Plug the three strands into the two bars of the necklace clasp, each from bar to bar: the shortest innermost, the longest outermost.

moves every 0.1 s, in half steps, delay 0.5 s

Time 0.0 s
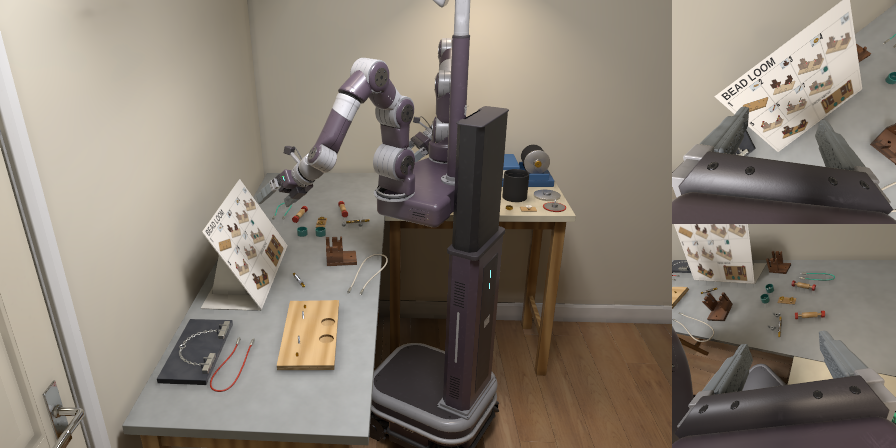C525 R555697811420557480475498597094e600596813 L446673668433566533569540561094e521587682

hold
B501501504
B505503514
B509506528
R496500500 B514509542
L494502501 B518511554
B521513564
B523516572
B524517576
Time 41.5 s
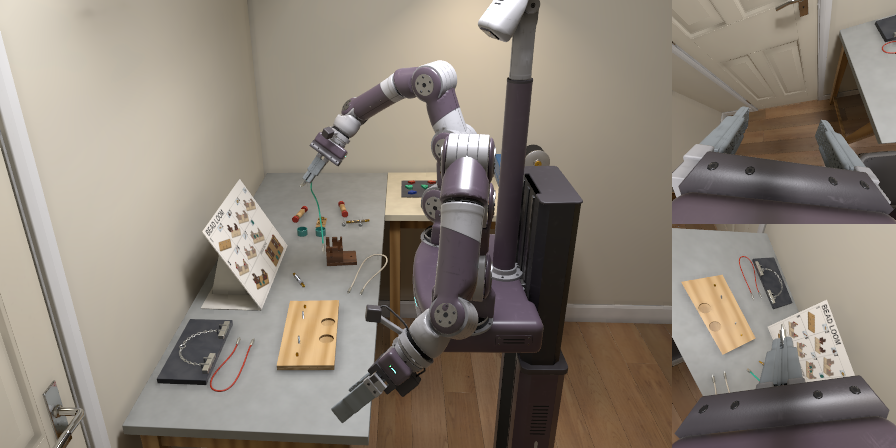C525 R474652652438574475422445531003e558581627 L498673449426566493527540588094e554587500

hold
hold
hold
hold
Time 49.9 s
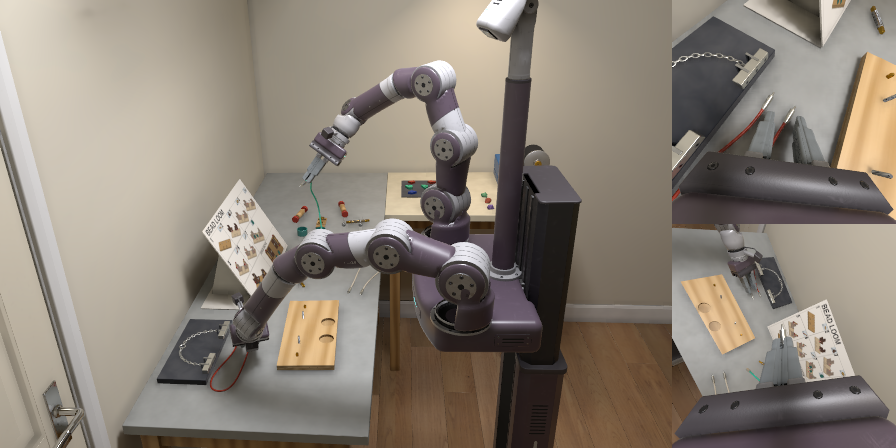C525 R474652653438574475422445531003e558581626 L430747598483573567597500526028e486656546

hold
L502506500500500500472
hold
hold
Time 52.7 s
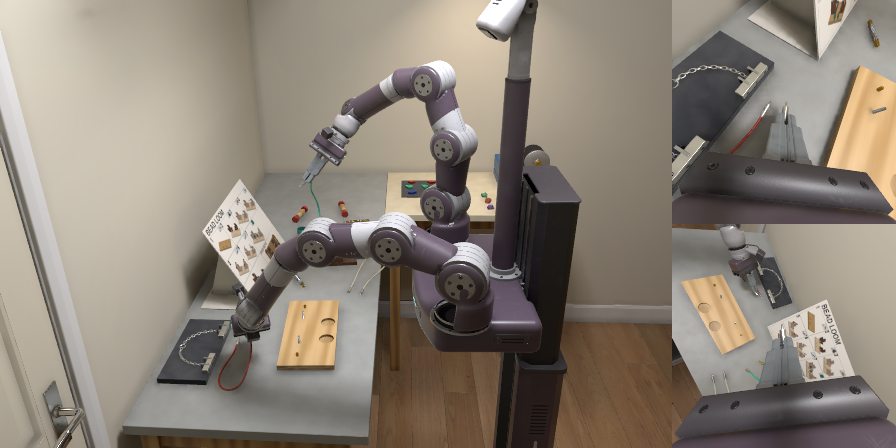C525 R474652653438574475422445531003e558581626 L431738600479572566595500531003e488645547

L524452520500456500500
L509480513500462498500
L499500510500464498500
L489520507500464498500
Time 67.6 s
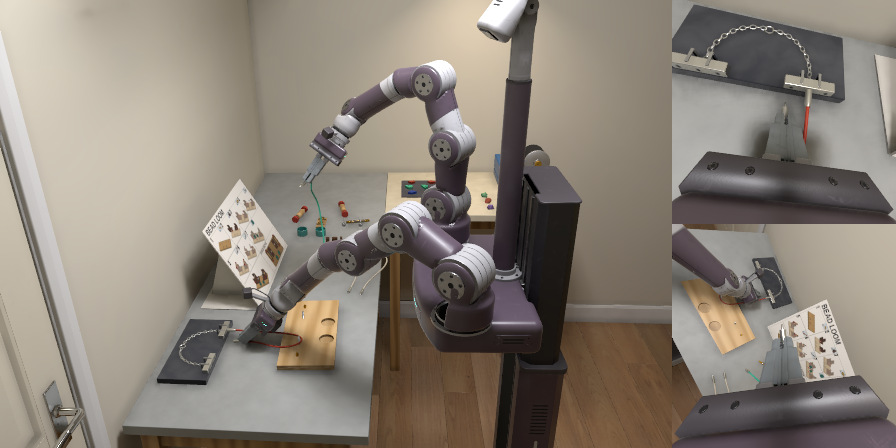C525 R474652653438574475422445531003e558580627 L424749604431572507510500600003e508664566

L560408472
L558410472
L549408467
L535406462
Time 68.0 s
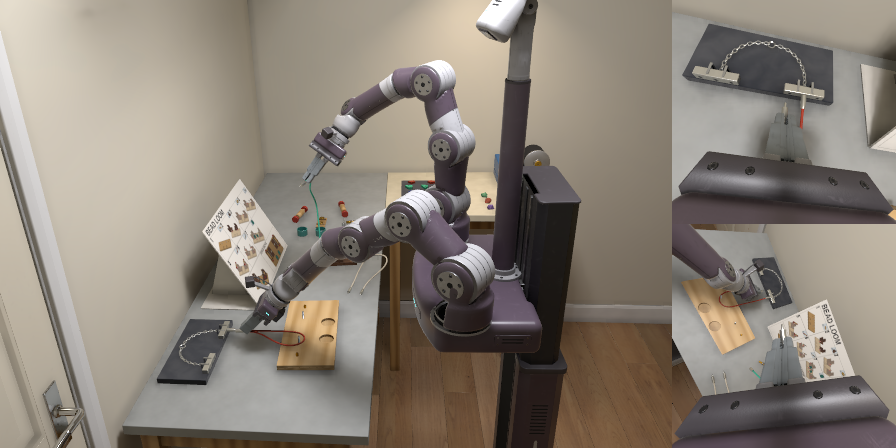C525 R474652653438574475422446531003e558580626 L429735602431572507510500599003e514649563

L504410453
L471422447
L442454443
L424490445500498498500
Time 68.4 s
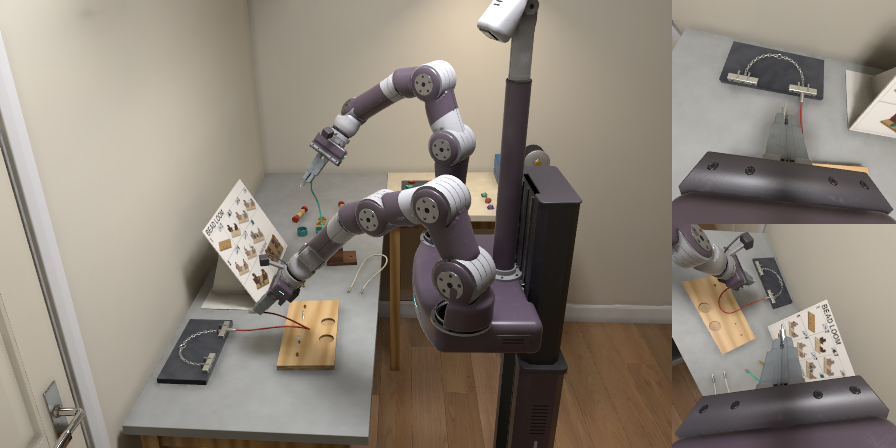C525 R474652653438574475422446531003e558580627 L440719597431572507510500599003e522635558

L429534451
L442566459
L457586466
L469594471
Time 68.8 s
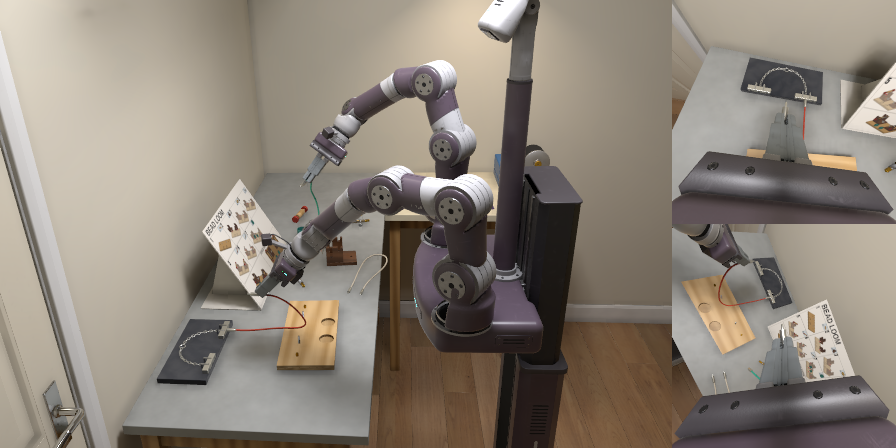C525 R474652653438574475422445531003e558580627 L441701588431572507510500599003e526619551

L478592478
L484586483
L491576491
L497570494
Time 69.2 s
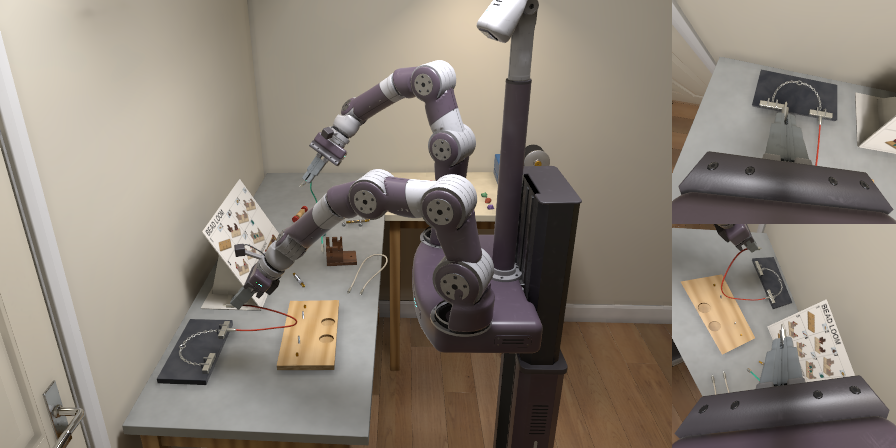C525 R473652653438574475422445531003e558580627 L425709578432573506509500600003e513627548

L502564496
L504558498
L504550500
L504540500
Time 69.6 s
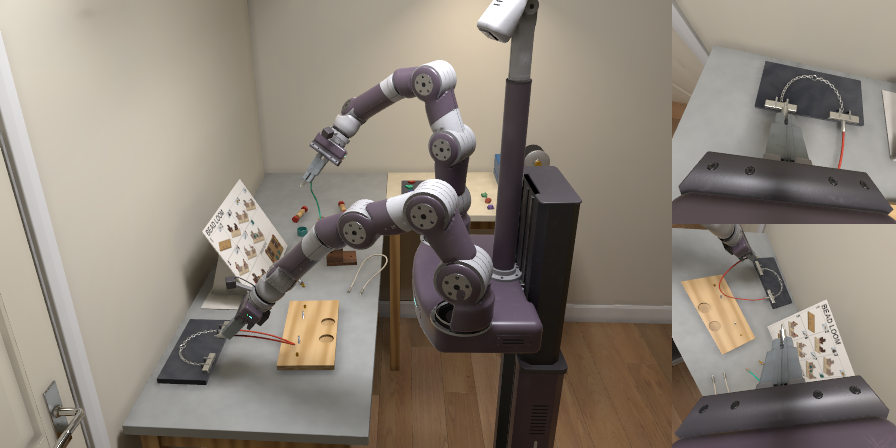C525 R474652653438574475422445531003e558580626 L420725574432573506509500600003e510640548

L502522500
hold
hold
hold
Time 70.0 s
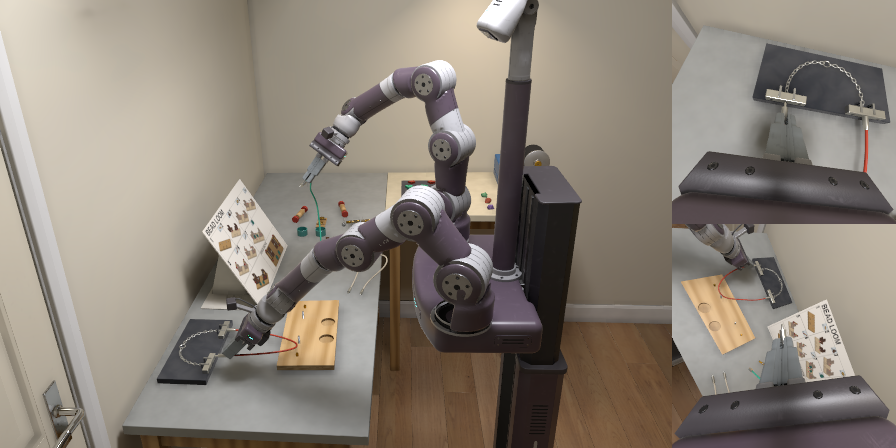C525 R474652653438574475422445531003e558580626 L420741573432573506509500600003e508655548

hold
hold
hold
hold
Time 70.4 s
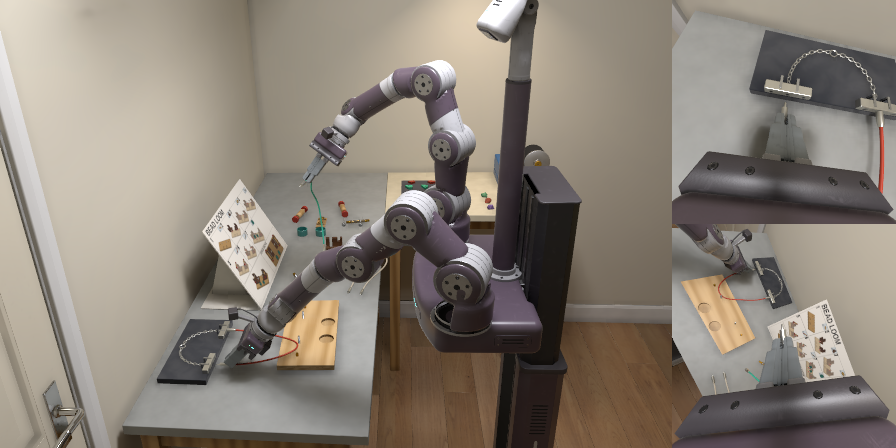C525 R474652653438574475422445531003e558580626 L420745573432573506509500600003e508659548

hold
hold
hold
hold
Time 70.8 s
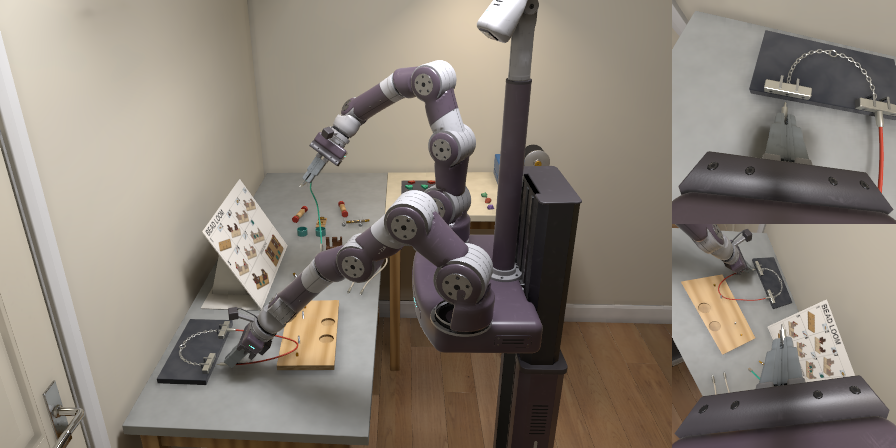C525 R474652653438574475422445531003e558580627 L420745573432573506509500600003e508658548

hold
hold
hold
hold
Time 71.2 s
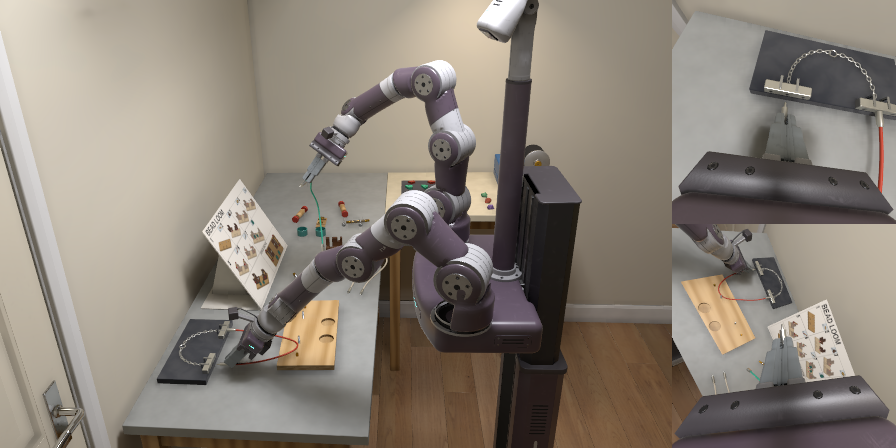C525 R474652653438574475422445531003e558580627 L420745573432573506509500600003e508658548

hold
hold
L494496499500506502500
L488496497500510502500
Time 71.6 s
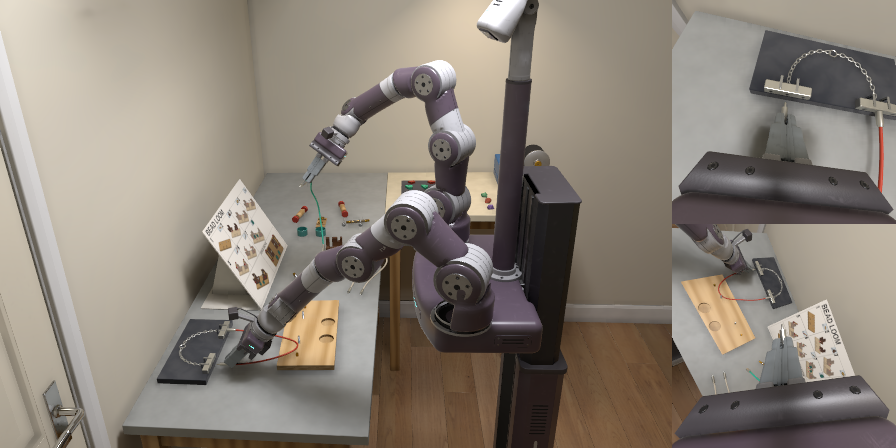C525 R474652653438574475422445531003e558580627 L420745573432573506509500600003e508658548

L486498497500508502500
L488498499
L488496501
L488496501500500502500
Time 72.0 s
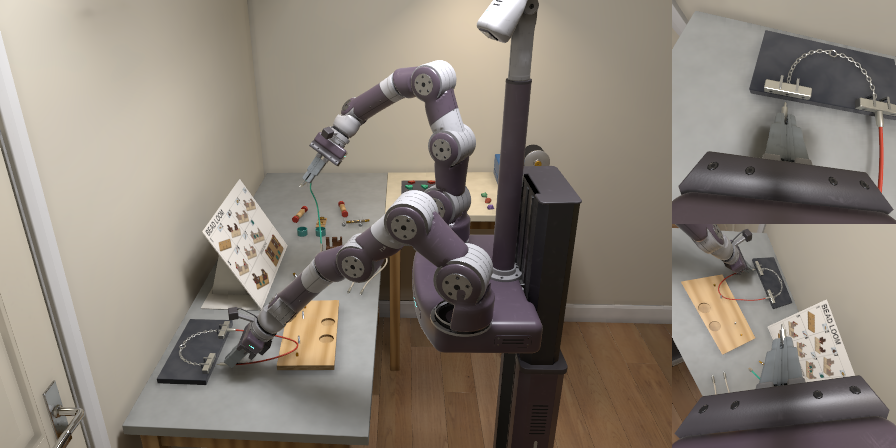C525 R474652653438574475422445531003e558580627 L420745573432573506509500600003e508658548

L482496502502500504500
L474494503503500506500
L464492503501500508500
L458490504
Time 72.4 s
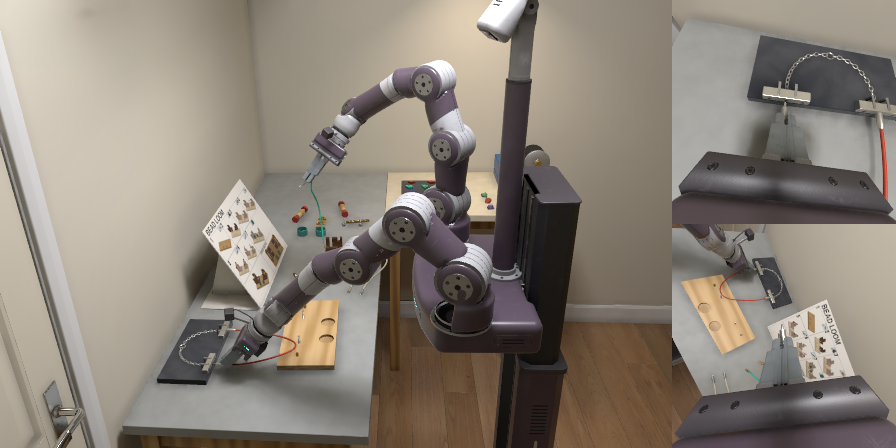C525 R474652653438574475422445531003e558580627 L417745573431572510514500599003e507659547

L456488504
L464492503
L478494502
L490496501
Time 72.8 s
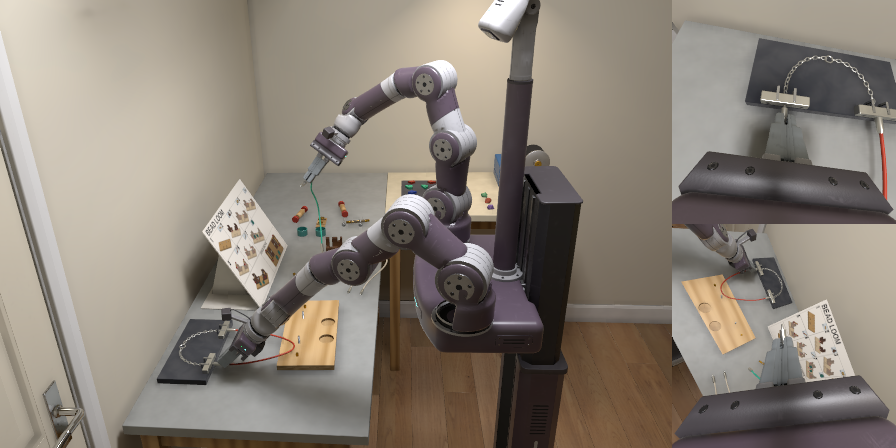C525 R474652653438574475422445531003e558580627 L415745574431572510515500599003e504660548

L500500498
L508500497
L506500497
hold
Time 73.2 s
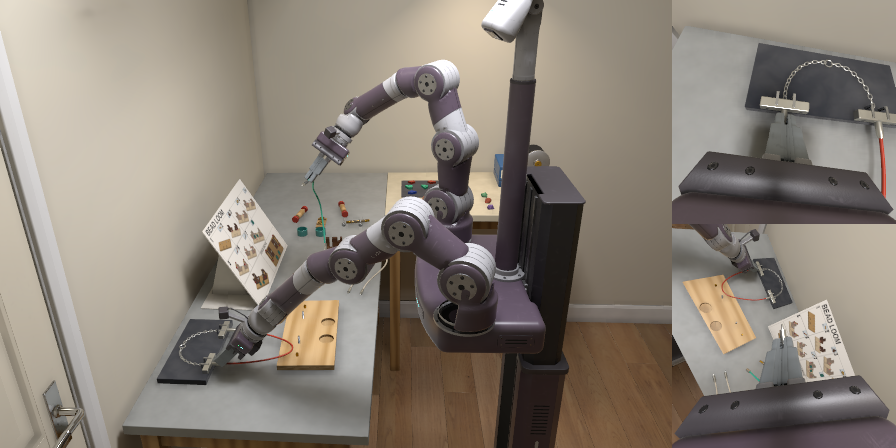C525 R475651652438574475422445531003e558580627 L414744574431572510515501599003e503660548

hold
hold
hold
hold
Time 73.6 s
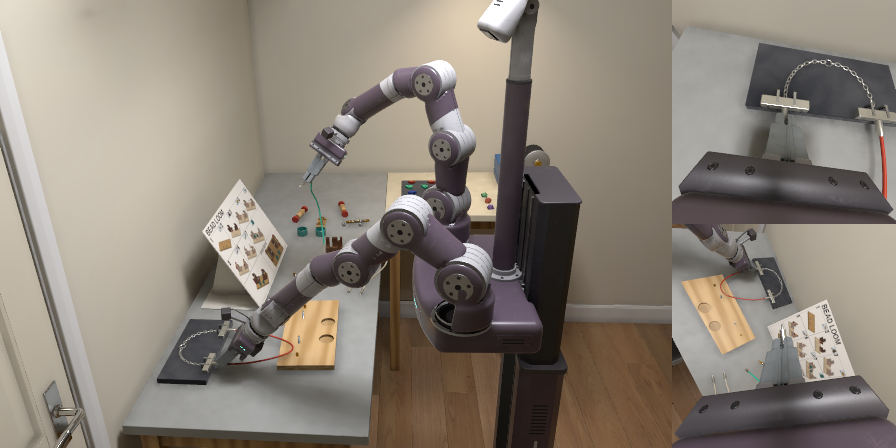C525 R473652653438574475422445531003e558580627 L414744574429570510515501599003e507662547

hold
hold
hold
hold
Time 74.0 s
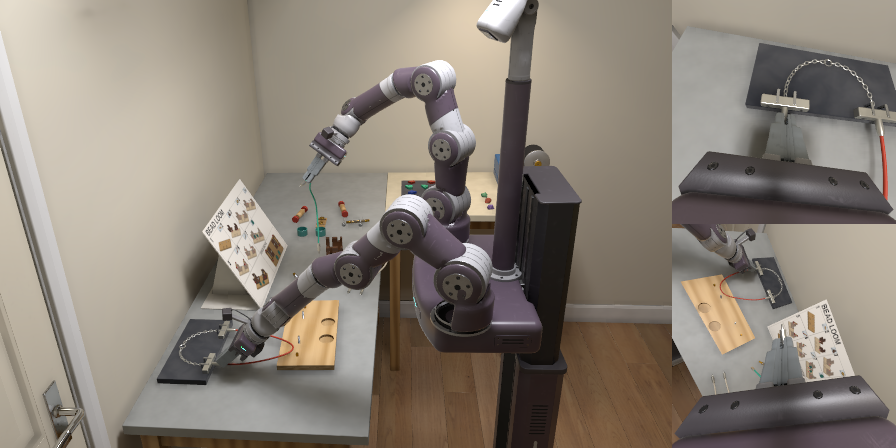C525 R474652653438574475422445531003e558580627 L415745574429570510515501599003e507662547

hold
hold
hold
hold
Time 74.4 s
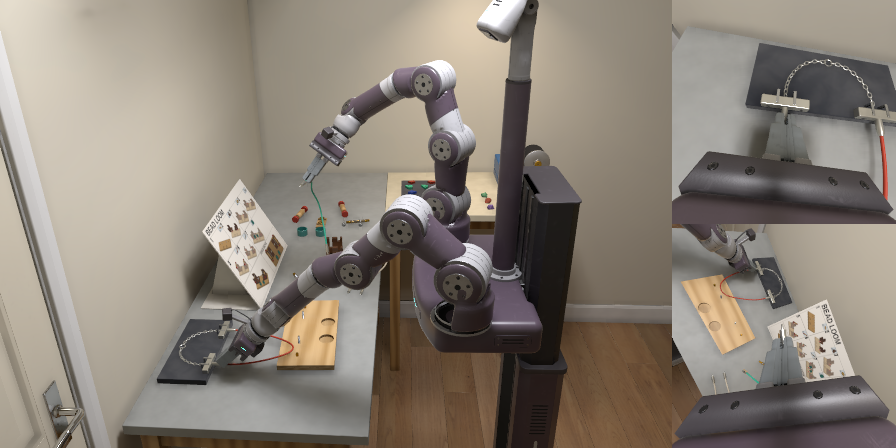C525 R474652653438574475422445531003e558580626 L415745574429569510515501599003e507662547

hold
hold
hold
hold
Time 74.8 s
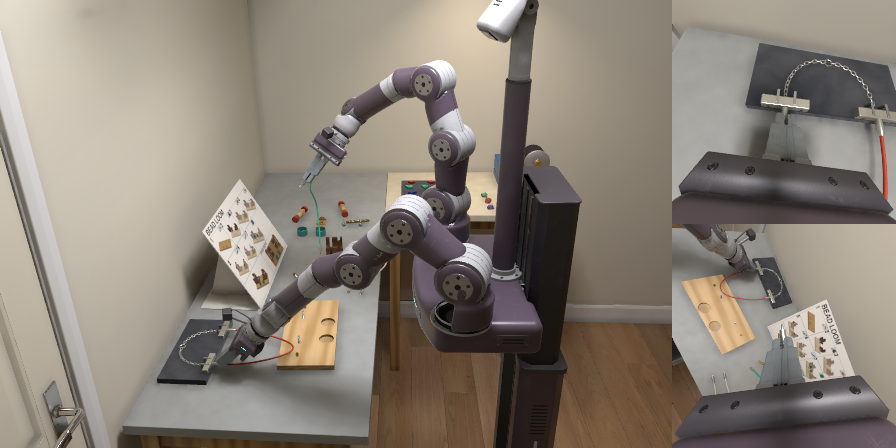C525 R474652653438574475422445531003e558580626 L415745574429569510515501599003e507662547

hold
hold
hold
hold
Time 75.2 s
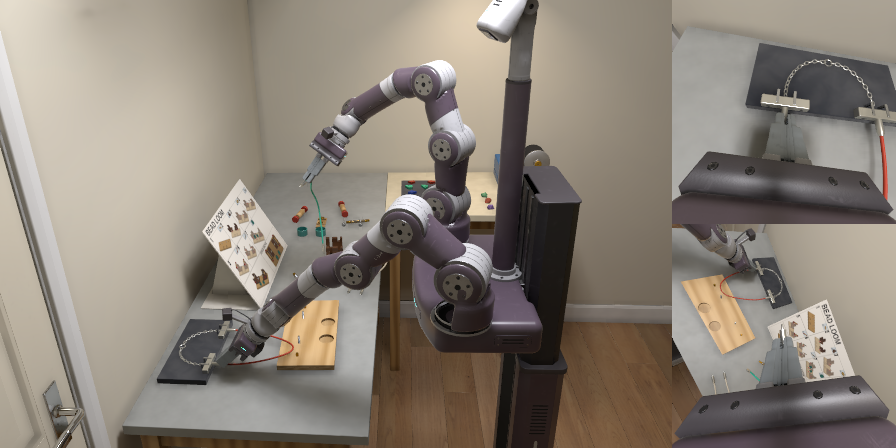C525 R474652653438574475422445531003e558580626 L415745574429569510515501599003e507662547

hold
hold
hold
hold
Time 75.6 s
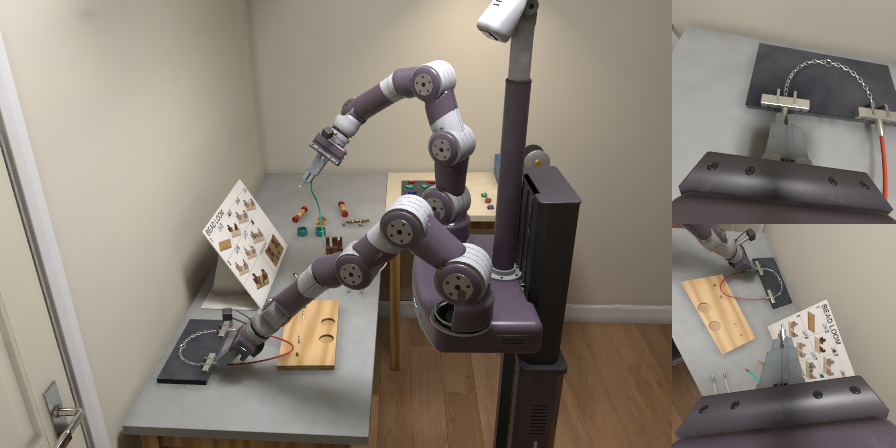C525 R474652653438574475422445531003e558580626 L415745574429569510515501599003e507662547

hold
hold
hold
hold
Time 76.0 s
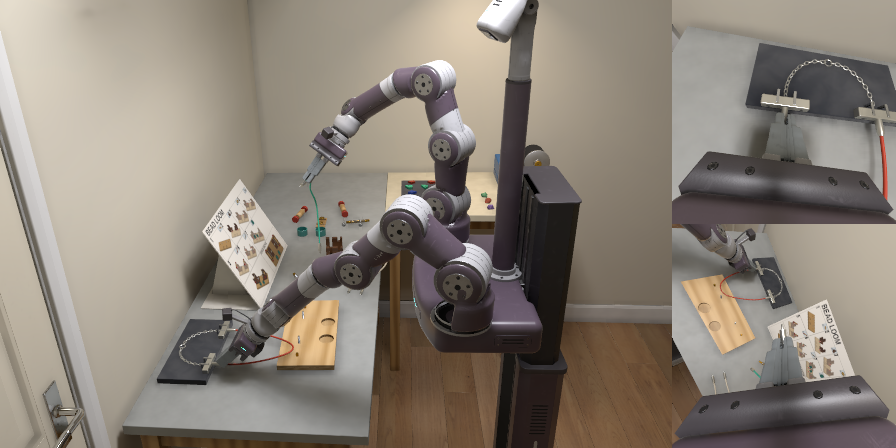C525 R474652653438574475422445531003e558580626 L415745574429569510515501599003e507662547

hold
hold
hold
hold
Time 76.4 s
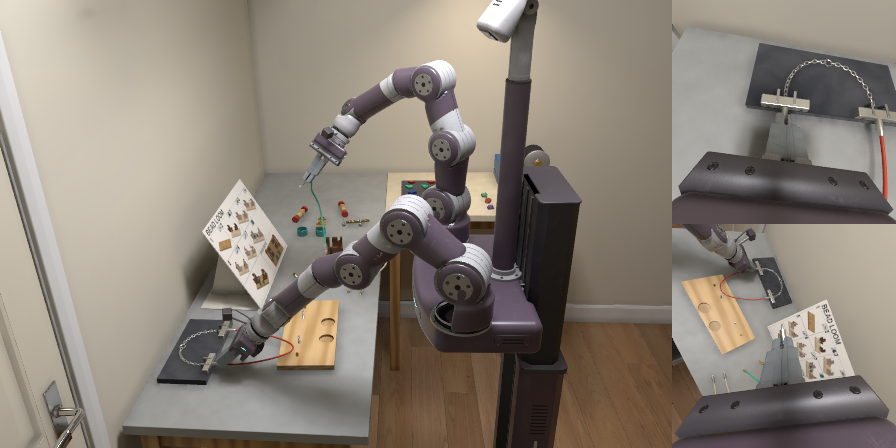C525 R474652653438574475422445531003e558580626 L415745574429569510515501599003e507662547

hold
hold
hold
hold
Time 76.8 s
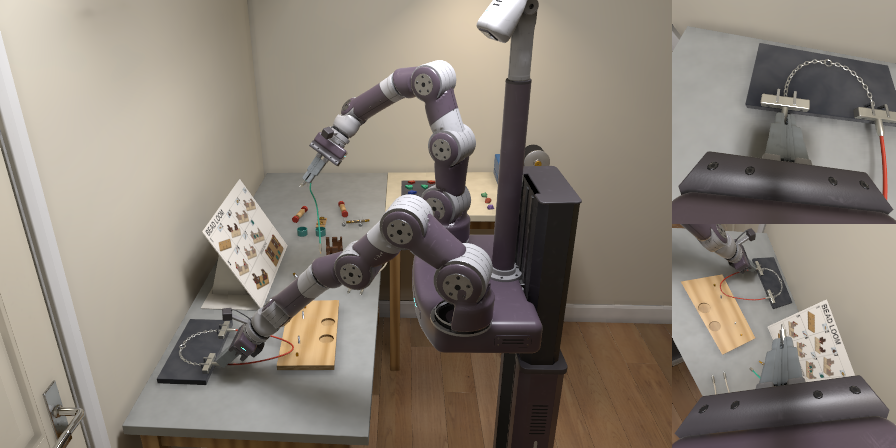C525 R474652653438574475422445531003e558580626 L415745574429569510515501599003e507662547

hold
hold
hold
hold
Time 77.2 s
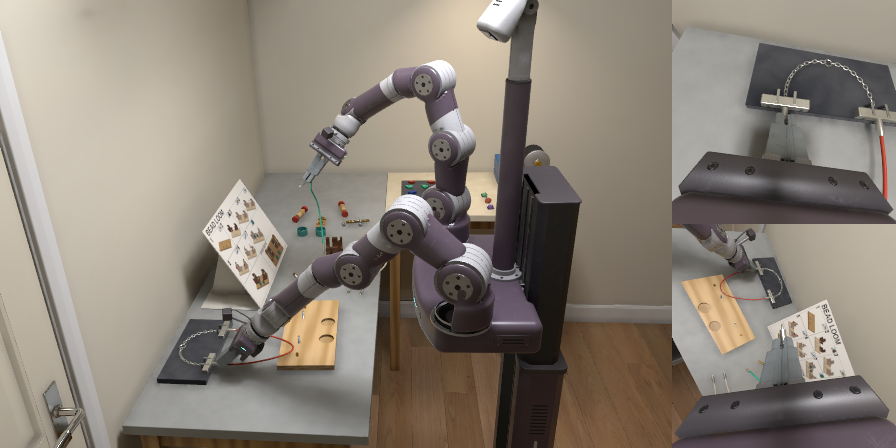C525 R474652653438574475422445531003e558580626 L415745574429569510515501599003e507662547

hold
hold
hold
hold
